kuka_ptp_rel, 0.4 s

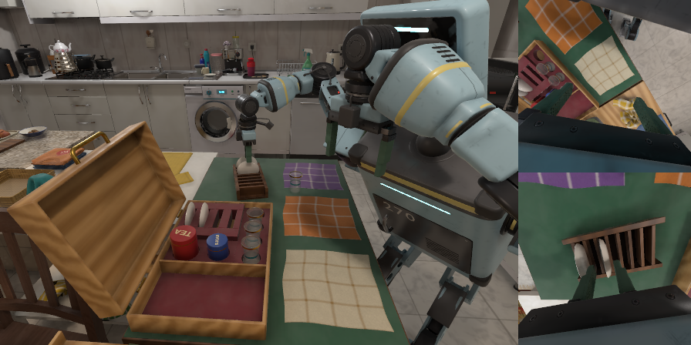R joints 75 132 -54 113 116 -74 15, 252 -607 912, 0 -1 -100, 45 89 0, 33. L joints 154 -2 -65 81 -61 115 -84, 361 -57 1137, 0 0 -100, 0 100 0, 110. Torso joints 289. Base. Camera 827 260 1386, -52 -72 -46, -81 59 -1

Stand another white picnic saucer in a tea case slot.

R: PTP_REL {A1 -0.39, A2 -1.94, A3 -4.56, A4 1.52, A5 -3.20, A6 5.08, A7 1.35}
